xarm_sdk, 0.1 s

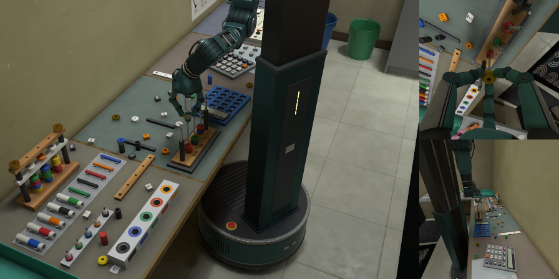R -76 398 180, -3 4 -100, -87 -50 0, 22, tips 0 -20 152, 16 9 152, -17 10 151. Base. Camera -1043 999 1008, 63 -45 -63, -58 -82 0
arm.set_servo_cartesian([-75.9, 397.5, 180.0, 179.8, 2.9, -60.0])
arm.set_gripper_position(126)
arm.move_thumb(0.0, -19.5, 151.6)
arm.move_index(16.3, 9.4, 151.6)
arm.move_middle(-16.9, 9.8, 151.4)
base.move(0.0, 0.0, 0.0)

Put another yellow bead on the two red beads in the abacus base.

arm.set_servo_cartesian([-74.1, 397.5, 166.5, 179.9, 2.7, -59.7])
arm.set_gripper_position(43)
arm.move_thumb(0.0, -7.4, 146.3)
arm.move_index(0.5, 0.5, 142.6)
arm.move_middle(-2.6, 1.5, 143.7)
